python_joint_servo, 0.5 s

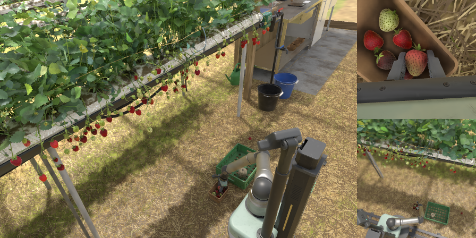R joints 71 101 45 84 -91 35 -35, 462 -238 52, 13 16 -98, 77 -64 0, 36. Torso joints 81. Camera -229 894 1781, 56 -58 -59, -75 -65 -8
arm.servo_j([1.233, 1.771, 0.789, 1.473, -1.584, 0.605, -0.605])
arm.gripper.move(0.036)
torso.move(0.081)

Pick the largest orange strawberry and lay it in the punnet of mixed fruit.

arm.gripper.move(0.051)
